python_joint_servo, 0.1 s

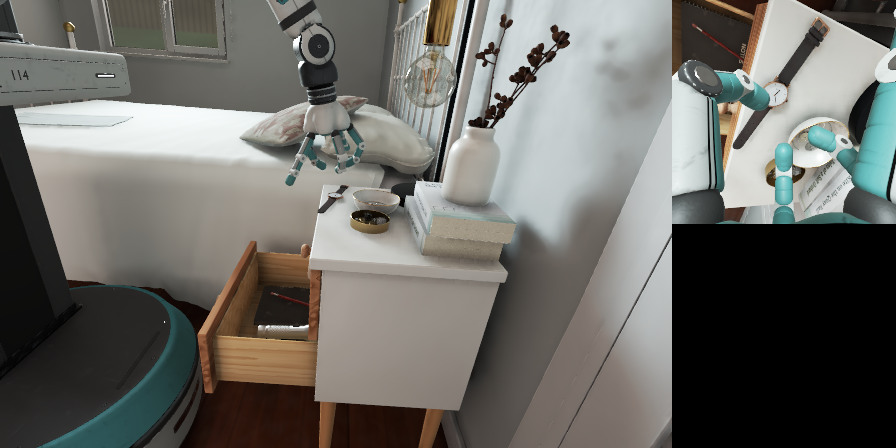R joints -20 41 104 1 21 51, 613 200 375, 22 9 -97, 82 -55 14, 47, tips 0 -33 135, 113 -37 129, 18 25 132, -18 25 132, -113 -37 129. Torso joints 513. Camera 618 -548 570, 1 91 -41, 100 2 7
arm.servo_j([-0.342, 0.716, 1.811, 0.025, 0.371, 0.898])
arm.gripper.move(0.047)
arm.move_thumb(0.000, -0.033, 0.135)
arm.move_index(0.113, -0.037, 0.129)
arm.move_middle(0.018, 0.025, 0.132)
arm.move_ring(-0.018, 0.025, 0.132)
arm.move_little(-0.113, -0.037, 0.129)
torso.move(0.513)

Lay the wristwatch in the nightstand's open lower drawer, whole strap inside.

arm.servo_j([-0.343, 0.713, 1.813, 0.026, 0.368, 0.900])
arm.gripper.move(0.039)
arm.move_thumb(0.000, -0.032, 0.133)
arm.move_index(0.113, -0.037, 0.128)
arm.move_middle(0.018, 0.026, 0.133)
arm.move_ring(-0.018, 0.026, 0.133)
arm.move_little(-0.113, -0.037, 0.128)
